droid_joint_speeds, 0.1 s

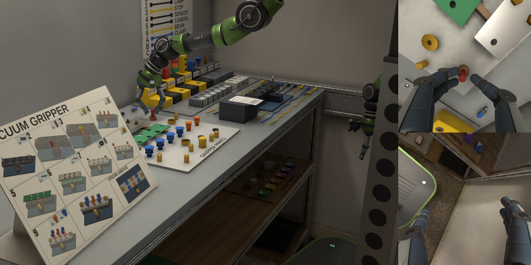R joints 13 -34 75 14 -48 16, 147 -235 721, 44 -24 -87, 64 -60 49, 126, tips 0 -75 146, 12 74 147, -12 74 147. L joints 21 33 41 -28 -43 -133, 638 466 911, -2 -2 -100, 62 79 -3, 20, tips 0 19 146, 12 -18 146, -12 -18 146. Torso joints 823. Base. Camera -642 1526 1440, 65 -67 -35, -71 -70 1

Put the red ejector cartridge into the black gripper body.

[0.00, 0.00, 0.00, 0.00, 0.00, 0.00, 0.00, 0.000, 0.000, 0.000, 0.000, 0.000, 0.000, 0.000, 0.000, 0.000, 0.00, 0.00, 0.00, 0.00, 0.00, 0.00, 0.88, 0.000, -0.053, -0.001, 0.000, 0.044, -0.001, 0.000, 0.043, -0.001, 0.000, 0.000, 0.000, 0.00]
